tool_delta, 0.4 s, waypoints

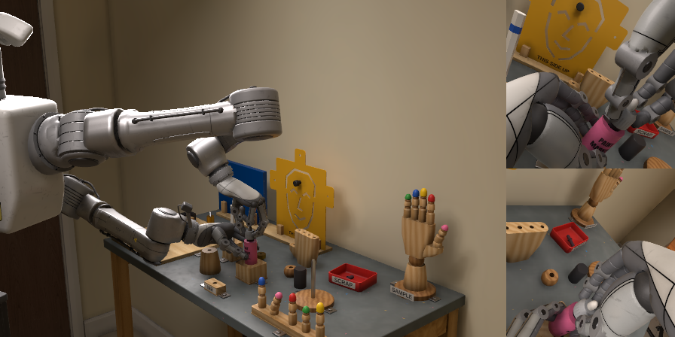R -18 569 1532, 3 100 0, 90 -2 -43, 17, tips 16 33 134, 26 66 135, 7 66 135, -11 46 60. L -22 628 1541, 75 43 -51, -56 0 -83, 24, tips 15 -28 134, 28 -67 135, 8 -69 135, -11 -47 60. Base. Camera 1521, 0 25 97, 100 2 0

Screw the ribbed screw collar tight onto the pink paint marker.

R499500501503496599485t500521493i498490496m500490496r500499501 L501500500500500500485t506453477i494525489m498518492r500500500 B500500500
